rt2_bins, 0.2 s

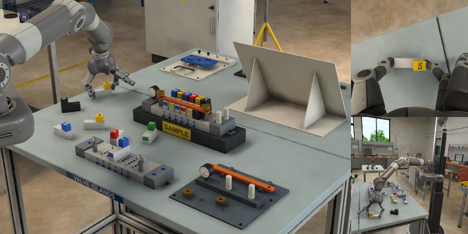R 601 604 36, 9 31 -95, 100 1 9, 73, tips 0 -51 176, 30 122 159, 0 46 178, -30 122 159. Base. Camera -142 -1549 938, 41 81 -42, 89 -46 -2

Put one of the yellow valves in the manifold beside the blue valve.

0 128 128 126 128 128 128 160 128 128 128 128 126 129 128 122 127 128 126 129 128 128 128
